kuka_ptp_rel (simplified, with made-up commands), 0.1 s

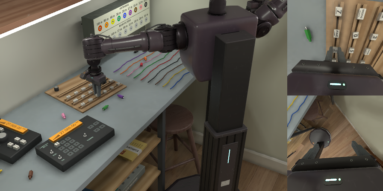R joints 17 136 -7 126 -72 43 123, 326 -393 329, 0 0 -100, 0 -100 0, 110. L joints 77 86 -98 95 -70 -3 41, 380 491 40, 0 0 -100, 85 52 0, 15. Torso joints 804. Base. Camera -1244 736 1038, 81 -25 -53, -31 -95 -3

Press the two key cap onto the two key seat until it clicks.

L: PTP_REL {A1 0.88, A2 0.99, A3 1.18, A4 1.07, A5 -2.06, A6 0.15, A7 0.14}
L: GRIP(0.0)
